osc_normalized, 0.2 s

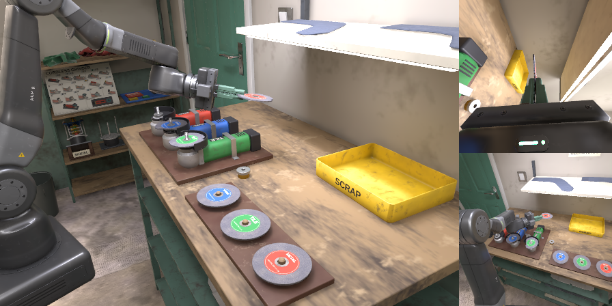R 643 -196 202, 57 -80 -18, 19 -9 98, 2. Base. Camera -54 -884 474, 62 67 -42, 71 -70 -7

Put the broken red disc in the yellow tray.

[0.093, -0.337, -0.035, 0.134, 0.086, -0.161, 1.00, 0.000, 0.000, 0.000]
